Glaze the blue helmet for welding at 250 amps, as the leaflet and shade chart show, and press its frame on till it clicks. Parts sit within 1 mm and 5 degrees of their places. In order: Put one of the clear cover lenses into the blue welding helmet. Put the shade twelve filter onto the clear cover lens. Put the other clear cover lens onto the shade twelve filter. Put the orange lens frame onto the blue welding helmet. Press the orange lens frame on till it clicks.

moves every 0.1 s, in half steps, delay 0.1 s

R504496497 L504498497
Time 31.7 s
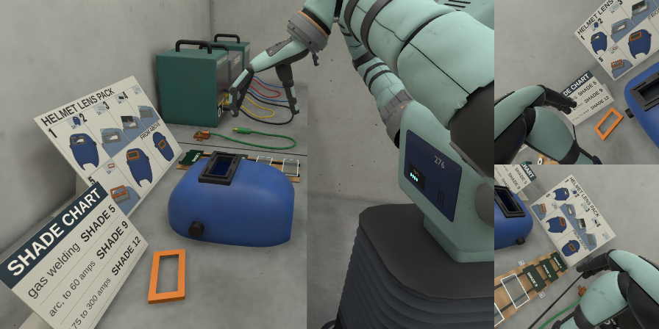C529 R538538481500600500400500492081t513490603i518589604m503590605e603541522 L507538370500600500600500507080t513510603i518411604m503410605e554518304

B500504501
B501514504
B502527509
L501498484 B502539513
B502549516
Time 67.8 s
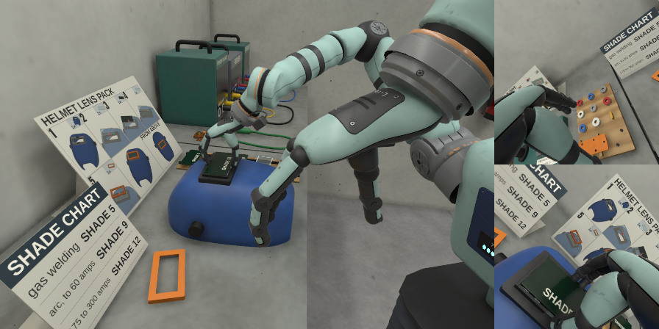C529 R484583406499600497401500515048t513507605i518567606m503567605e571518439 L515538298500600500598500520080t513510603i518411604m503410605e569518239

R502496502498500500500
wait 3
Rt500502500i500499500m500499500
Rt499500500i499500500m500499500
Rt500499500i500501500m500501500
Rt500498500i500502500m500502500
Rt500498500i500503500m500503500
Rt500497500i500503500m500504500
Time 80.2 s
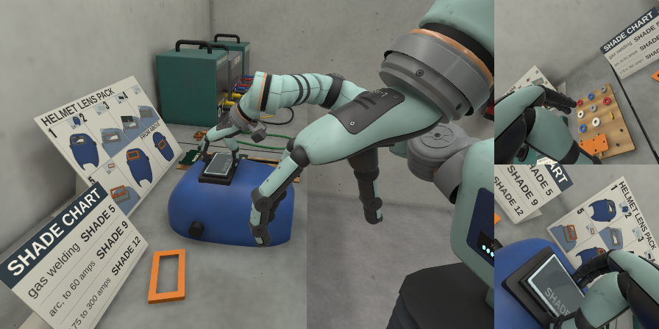C529 R485582406500599517401498516052t513505605i518569606m503570605e557551451 L515538298500600500598500520080t513510603i518411604m503410605e569518239

Rt500499500i500505500
Rm500501500
Rt500501500i500503500m500503500
Ri500501500
hold
hold
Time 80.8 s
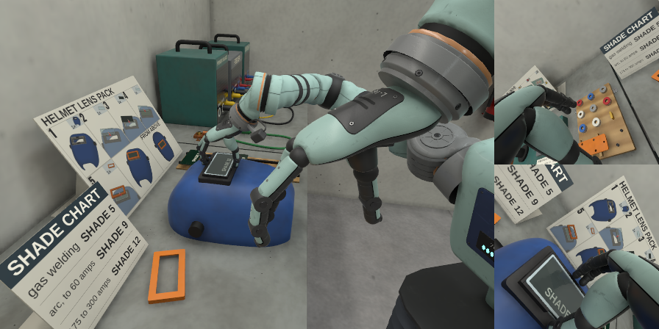C529 R484583406501599517401498516060t513503605i518576606m503575605e557551451 L515538298500600500598500520080t513510603i518411604m503410605e569518239

Re500492498
R504498497500498500500e504478497
Re506472497
Re508468497
R502496500t500502500i500501500m500499500e505468493
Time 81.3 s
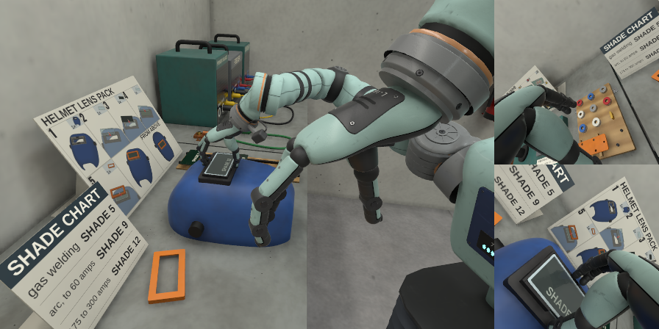C529 R485583405501599517401498515060t513503605i518576606m503575605e558546450 L515538298500600500598500520080t513510603i518411604m503410605e569518239

Re505472495
Re503474493
Re501476492
Re501478492
Rt500499499i500499499m500501500e500474490
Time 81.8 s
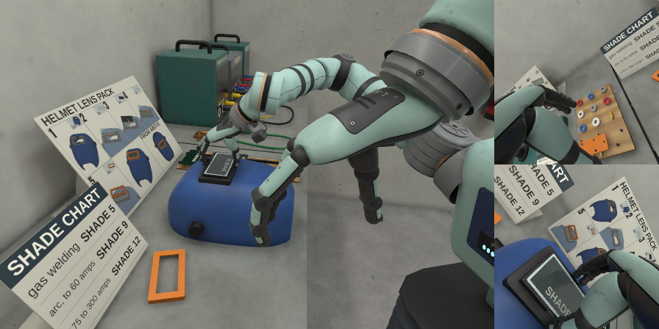C529 R485583406501599517401498515059t513504605i518576606m503575605e560538449 L515538298500600500598500520080t513510603i518411604m503410605e569518239

Re502472489
Rt500499500
hold
hold
R502488500t500496500i500504500m500504500
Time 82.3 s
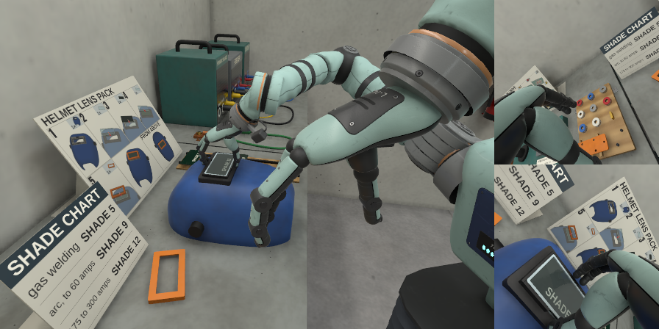C529 R485583406500599517401498515060t513503604i518575605m503575605e561533448 L515538298500600500598500520080t513510603i518411604m503410605e569518239

R501476496t500491500i500509500m500509500e497488492
R494466481t500492500
R487458460i500505500
R474462436498498500500
R465468417496494501500
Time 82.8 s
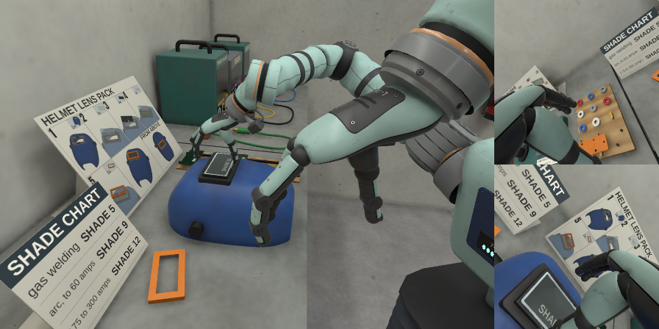C529 R482575400501599517401498515077t512494604i518585605m503584605e558530444 L515538298500600500598500520080t513510603i518411604m503410605e569518239

R464462413496492501500
R467450419496492501500
R470440424496492503500
R471434428494490503500
R471430430494490503500
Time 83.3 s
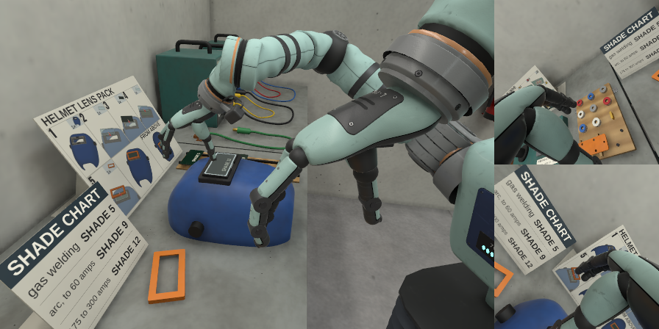C529 R471563377500599513400499507078t512494604i518585605m503584605e546523428 L515538298500600500598500520080t513510603i518411604m503410605e569518239

R471430432494490503500e475476431
R471436430494490501500
R471452430494490501500
R478506447494488503500
R489562472494488503500
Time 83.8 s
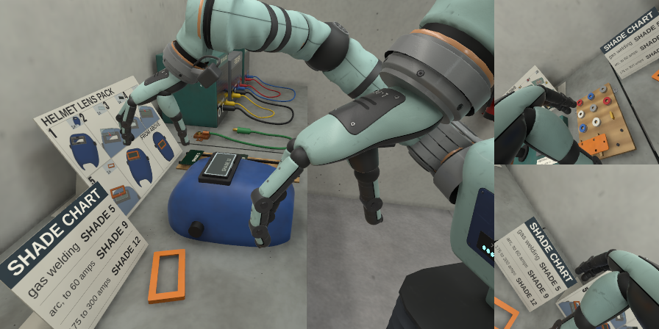C529 R463549358499600508400499498078t512494604i518585605m503584605e539518409 L515538298500600500598500520080t513510603i518411604m503410605e569518239

R497590492494490501500
R500598500494490501500
R502598502494490501500
R504598501494492501500
R504598501494492501500e486540515
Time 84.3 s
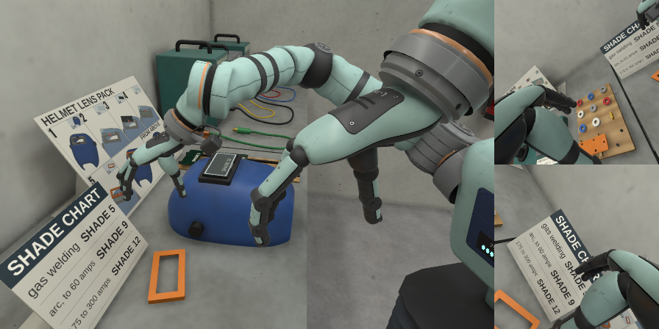C529 R461575356497600503401498488078t512494604i518585605m503584605e535528414 L515538298500600500598500520080t513510603i518411604m503410605e569518239

R504598499496492501500
R504598499498494500500
R502598502498496500500
R502582500
R504566499
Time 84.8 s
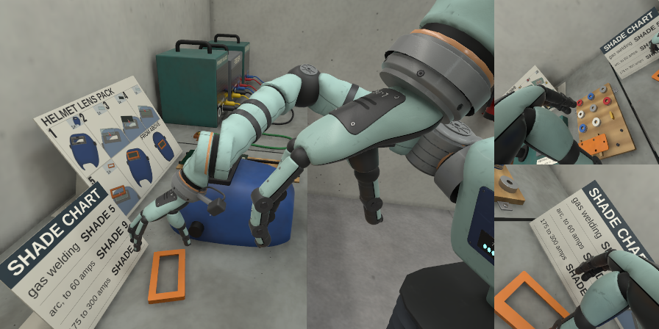C529 R461603356497600500402497483078t512494604i518585605m503584605e531539417 L515538298500600500598500520080t513510603i518411604m503410605e569517239

R504546499
R504530499
R502512500
hold
hold
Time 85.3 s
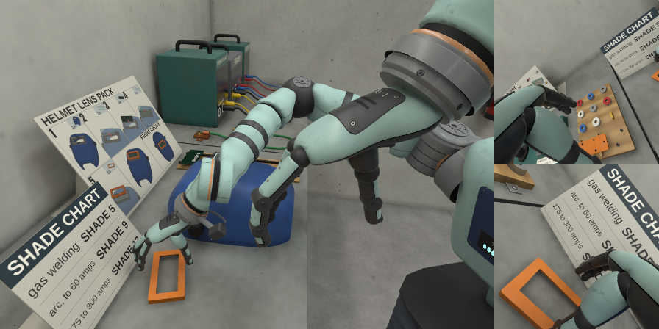C529 R461613355497600500402497483078t512494604i518585605m503584605e530546417 L515538298500600500598500520080t513510603i518411604m503410605e569517239

hold
R504514499e495508493
R506530499e492516491
R506528499e492516491
R504516499
hold
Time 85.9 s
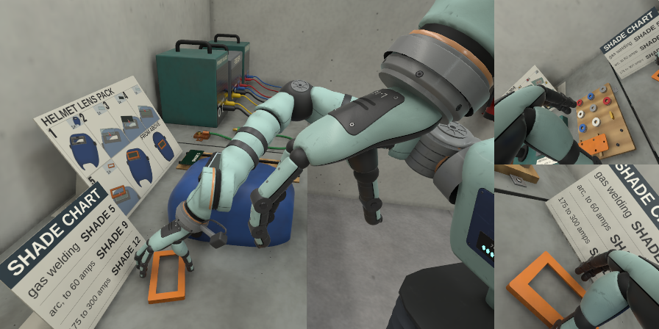C529 R462618355497600500402497483078t512494604i518585605m503584605e529548416 L515538298500600500598500520080t513510603i518411604m503410605e569518239

R502498500
hold
hold
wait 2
R504496499t500505500i500494500m500495500
R504496497500498498500
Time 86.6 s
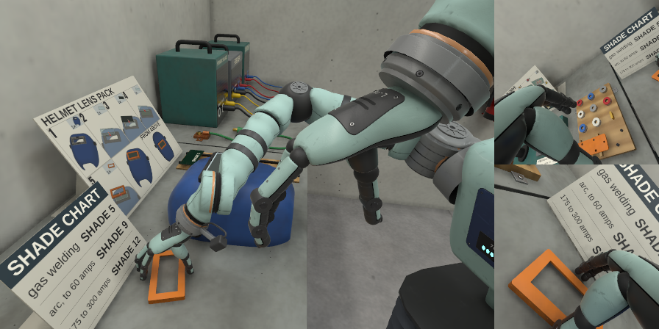C529 R462619355497600500402497483078t512494604i518585605m503584605e528548416 L515538298500600500598500520080t513510603i518411604m503410605e569518239

Rt500505500i500495500m500495500
R504498499t500504500i500495500m500495500
Rt500505500i500494500m500495500
Rt500505500m500495500
Rt500501500i500499500m500499500
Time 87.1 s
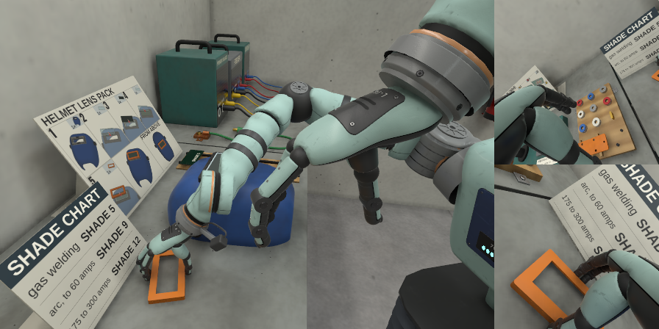C529 R462619355498600499402498482064t513500604i518576605m503577605e528548416 L515538298500600500598500520080t513510603i518411604m503410605e569518239

Rt500508501i500495501m500498500
R502496500t500515501i500491501m500497500
Rt501519500i500488500m500495500
R502494500
R502484500m500494500
R504470499i499489500
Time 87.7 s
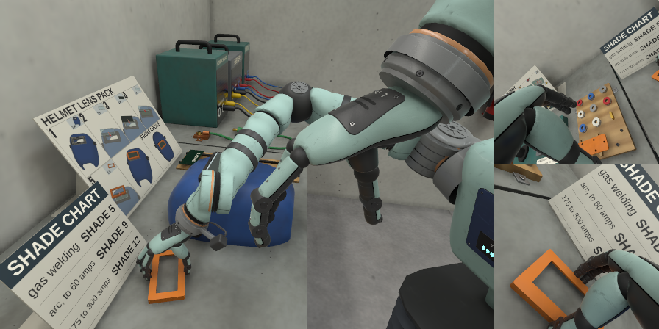C529 R462619355498600499402498482061t513502605i518575605m503576605e529548416 L515538298500600500598500520080t513510603i518411604m503410605e569518239

R504450499500502502500
R502432500498506500500
R504412501498508500500
R507400505500510500500
R509400517502514500500e518450501
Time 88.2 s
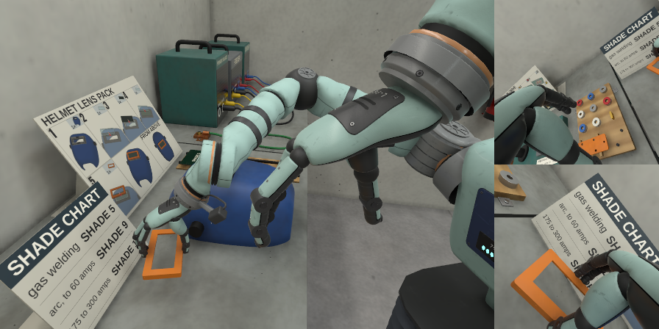C529 R462601356497600499401497486061t513502605i517575605m503576605e531541417 L515538298500600500598500520080t513510603i518411604m503410605e569518239

R516404530502514500500
R525416548500516498500
R530428564500516498500
R536444577500516498500
R540458586500516498500
